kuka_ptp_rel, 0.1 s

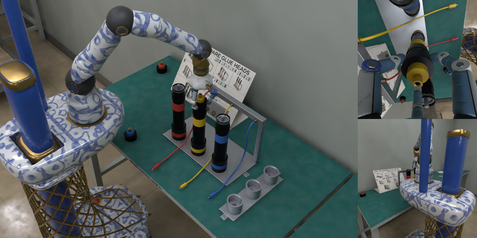R joints 63 29 32 103 -19 53 -161, 422 -280 1018, 1 0 -100, -75 67 -1, 52, tips 0 -33 146, 30 17 146, -29 18 146. Torso joints 595. Base. Camera -512 -1198 2132, 49 55 -68, 74 -67 0

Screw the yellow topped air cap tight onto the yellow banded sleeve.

PTP_REL {A1 -1.27, A2 -0.16, A3 -1.69, A4 -0.26, A5 1.30, A6 -0.02, A7 6.61}
GRIP(37.1)
